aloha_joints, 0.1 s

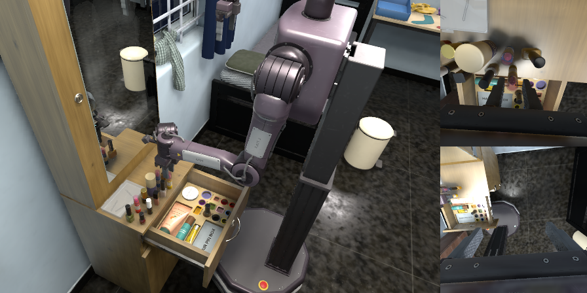R joints 153 44 -130 123 -76 40 158, 392 -210 1241, 0 0 -100, 0 -100 0, 110. L joints 1 4 0 87 -56 -85 55, 422 187 805, 0 0 -100, 0 -100 0, 30. Torso joints 853. Base. Camera -35 886 1730, 25 -69 -68, -91 -41 8
[0.009, 0.069, 0.005, 1.516, -0.972, -1.488, 0.968, 0.27, 2.675, 0.772, -2.270, 2.139, -1.326, 0.695, 2.751, 1.00, 0.853, 0.000, 0.000, 0.000]

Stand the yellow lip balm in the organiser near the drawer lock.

[0.014, 0.105, -0.036, 1.487, -0.956, -1.442, 0.991, 0.27, 2.677, 0.774, -2.270, 2.140, -1.327, 0.695, 2.751, 1.00, 0.853, 0.000, 0.000, 0.000]
